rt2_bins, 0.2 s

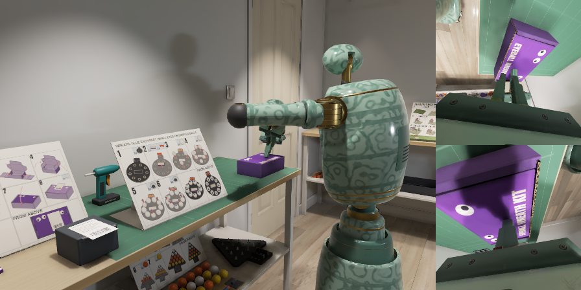R 485 -17 883, -1 50 -87, -100 0 1, 0. L 419 59 964, 32 -44 -84, 95 14 29, 13. Base. Camera -368 1438 1249, 62 -77 -18, -78 -62 -1

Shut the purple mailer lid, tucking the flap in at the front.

0 128 127 125 128 128 128 254 153 158 146 153 98 133 205 128 128 128
